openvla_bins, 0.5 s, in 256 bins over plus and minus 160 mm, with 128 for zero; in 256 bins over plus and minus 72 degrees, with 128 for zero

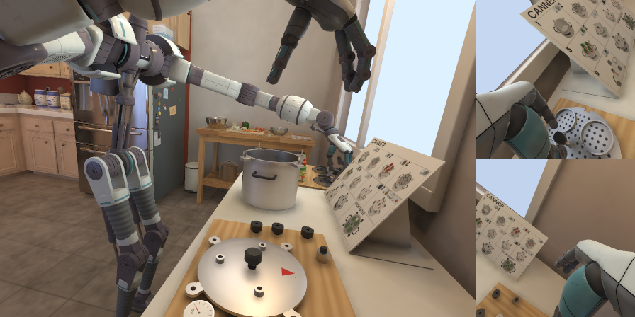R 138 -147 418, -9 97 24, 99 11 -6, 119, tips 21 -14 152, 34 129 154, 9 130 155. L 475 52 1097, -8 97 24, -64 -23 73, 18, tips 22 -31 153, 23 -85 155, 9 -54 93. Base. Camera 1213, 8 -97 -24

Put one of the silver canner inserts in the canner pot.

128 128 128 128 128 128 255 128 128 128 128 128 128 128 128 128 127 133 129 128 128 128 39 128 128 128 128 129 128 128 128 128 128 128 128
